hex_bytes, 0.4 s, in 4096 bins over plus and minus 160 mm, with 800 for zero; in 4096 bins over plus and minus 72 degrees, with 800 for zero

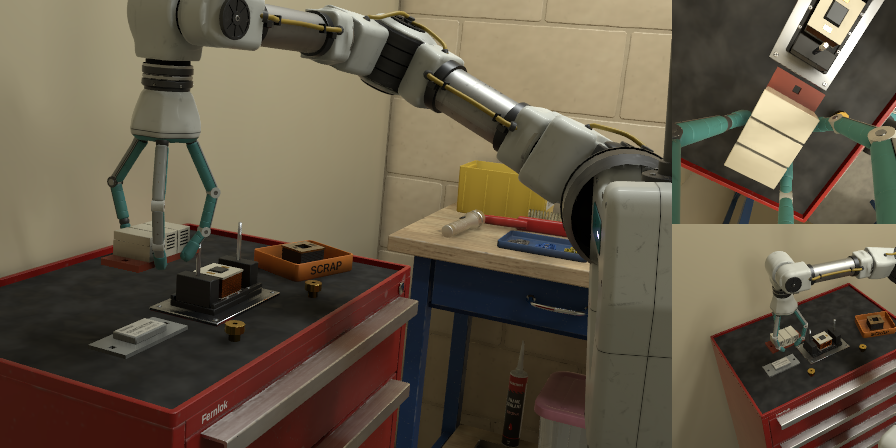R -195 286 1010, 0 100 0, 90 0 -43, 58, tips 0 -47 199, 26 16 198, -23 16 198. Base. Camera 392, 2 22 97, 100 -7 0

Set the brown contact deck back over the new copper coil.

B708026BC8007FA7F3C15800800800800800800800800800800800800
